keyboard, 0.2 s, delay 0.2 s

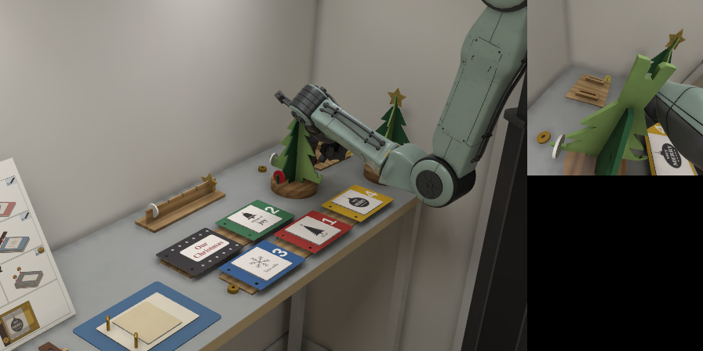R 175 800 1726, -18 94 30, 78 -5 63, 7, tips 19 38 149, 21 77 150, 8 51 85, -13 49 77. Camera 862, 2 44 90, 100 -5 0

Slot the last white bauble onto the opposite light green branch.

> d3 r4 s2 x1 middle 0 1 1
